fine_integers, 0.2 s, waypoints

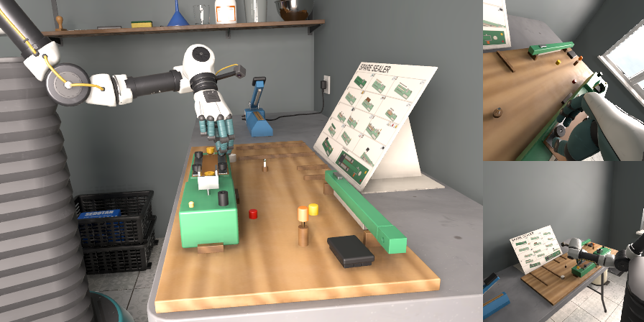R 481 -363 96, 0 0 -100, -11 -99 0, 25, tips 15 26 124, 24 66 125, 7 67 125, -10 41 60, -22 40 54. Base. Camera 121 -1201 315, 42 87 -27, 89 -45 -5
48055,-36277,9587,-31330,1692,-5,2498,1505,2646,12423,2389,6623,12518,690,6665,12505,-988,4081,5971,-2192,4024,5398,0,0,0

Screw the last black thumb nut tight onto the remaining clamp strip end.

47959,-36327,9479,-30825,-6318,16,2385,1504,2758,12421,2390,6679,12509,675,6658,12486,-992,4040,6395,-2127,3979,5787,33,4,-2
